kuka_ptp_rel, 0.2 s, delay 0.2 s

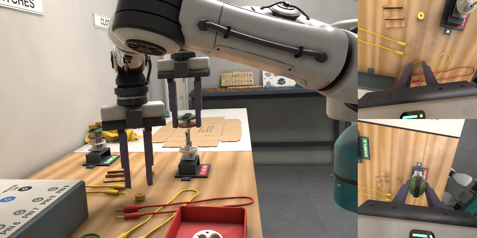R joints 116 -2 -106 62 -59 89 -55, 499 34 135, 0 -1 -100, -91 -40 0, 49. L joints 115 42 -117 93 -72 80 -2, 495 242 46, 0 0 -100, -73 -69 0, 34. Torso joints 254. Base. Camera 15 770 294, 56 -81 -17, -83 -56 -6

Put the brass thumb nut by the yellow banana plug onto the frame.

R: PTP_REL {A1 0.01, A2 0.07, A3 0.01, A4 0.09, A5 -0.01, A6 -0.02, A7 0.02}
R: GRIP(45.4)
